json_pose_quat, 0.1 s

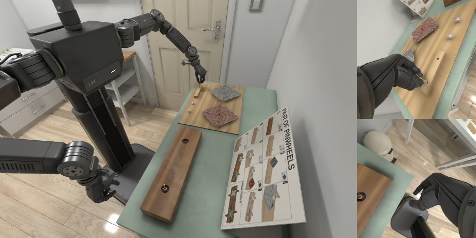R 435 -294 905, -1 60 -80, 1 -80 -60, 8, tips 12 25 105, 13 54 105, 5 37 62, -8 34 56, -18 33 50. L 317 559 835, 0 0 -100, -96 29 0, 4, tips 13 -29 104, 20 -44 104, 4 -47 106, -8 -36 47, -18 -35 43. Base. Camera 782 -376 1438, -43 60 -67, 84 54 -6
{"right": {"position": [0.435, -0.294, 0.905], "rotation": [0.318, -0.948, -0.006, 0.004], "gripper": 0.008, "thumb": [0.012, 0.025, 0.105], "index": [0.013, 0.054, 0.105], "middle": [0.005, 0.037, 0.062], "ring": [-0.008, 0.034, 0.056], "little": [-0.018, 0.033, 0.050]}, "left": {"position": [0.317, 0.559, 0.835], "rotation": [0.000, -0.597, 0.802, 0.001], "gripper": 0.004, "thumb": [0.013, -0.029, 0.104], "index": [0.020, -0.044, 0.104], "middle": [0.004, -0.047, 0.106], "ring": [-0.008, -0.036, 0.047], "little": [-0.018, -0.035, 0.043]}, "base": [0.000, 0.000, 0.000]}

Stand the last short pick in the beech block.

{"right": {"index": [0.012, 0.053, 0.106]}, "left": {"position": [0.319, 0.553, 0.856], "gripper": 0.000, "thumb": [0.013, -0.043, 0.100], "index": [0.018, -0.039, 0.102], "middle": [0.004, -0.037, 0.101], "ring": [-0.008, -0.035, 0.047], "little": [-0.018, -0.035, 0.042]}}
